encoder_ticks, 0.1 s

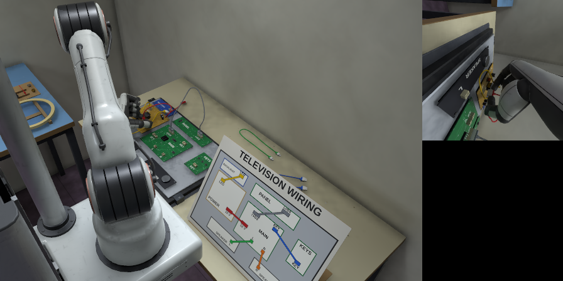R joints -71 47 119 51 -62 -63, 405 534 64, 85 -1 -52, 0 100 -1, 8, tips 24 45 155, 25 85 158, 9 64 89, -14 61 79, -32 60 72. Torso joints 585. Base. Camera -111 -494 967, 47 58 -67, 78 -63 0
1238,2577,3402,2634,1345,1334,8,24,45,155,25,85,158,9,64,89,-14,61,79,-32,60,72,585,0,0,2048

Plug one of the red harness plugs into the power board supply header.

1237,2577,3402,2634,1345,1333,0,25,53,153,27,76,154,9,64,89,-14,62,79,-31,60,72,585,0,0,2048
